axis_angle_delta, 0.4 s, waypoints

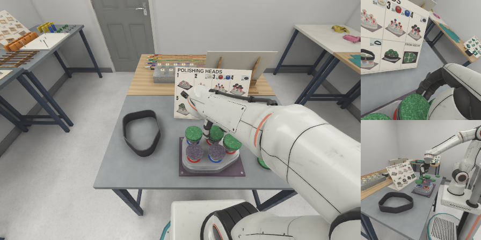R 446 -20 150, -1 0 -100, 52 -85 -1, 74, tips 21 17 177, 34 113 178, 9 112 178, -15 61 79, -31 59 72. Base. Camera 19 154 713, 66 -2 -75, -3 -100 0

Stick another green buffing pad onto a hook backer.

position: 0.1 -0.2 -1.5; gripper: 5.9; thumb: 0.2 2.9 -0.4; index: -0.2 -1.5 -0.2; middle: 0.0 -1.5 -0.3; ring: 0.0 0.0 0.0; little: 0.1 -0.1 0.1
base: 0.0 0.0 0.0
